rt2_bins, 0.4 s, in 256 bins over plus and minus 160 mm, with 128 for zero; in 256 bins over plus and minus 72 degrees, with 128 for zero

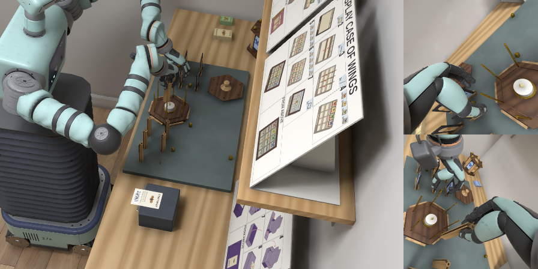R 503 -19 1046, -1 0 -100, 73 68 -1, 9, tips 13 28 105, 19 45 105, 6 53 106. L 513 124 966, -4 -1 -100, -100 -3 4, 44, tips 12 -11 104, 20 -67 105, 5 -68 105. Base. Camera 636 -1214 2199, 0 65 -76, 99 10 9

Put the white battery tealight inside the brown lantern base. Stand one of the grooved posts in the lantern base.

0 128 137 127 128 128 121 255 128 128 128 128 128 128 128 128 128 138 220 127 129 125 122 116 128 128 128 128 128 128 128 128 128 128 128 128
